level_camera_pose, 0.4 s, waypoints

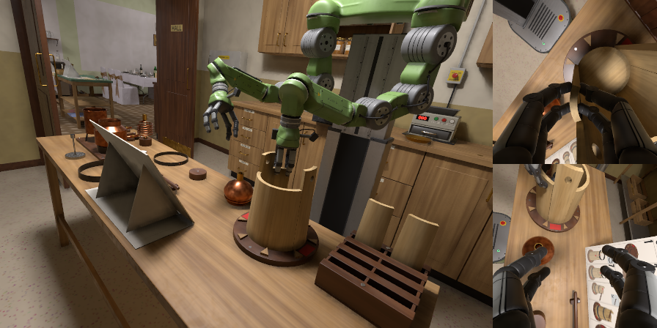R -62 211 870, 17 78 -60, -64 -38 -67, 83, tips 18 -50 147, 18 50 147, -18 50 147, -18 -50 147. L 147 289 749, 1 100 7, -5 7 -100, 4, tips 18 10 145, 18 -10 146, -18 -10 146, -18 11 145. Base. Camera 484, 4 35 94, 99 -11 0
R485553468517578440436462433083t500500500i500500500m500500500r500500500 L537572437501600507495507400004t500500500i500500500m500500500r500500500 B500500500

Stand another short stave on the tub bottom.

Rt500499501 L537572437501600507495507400000t500491496i500514493m500514493r500487493
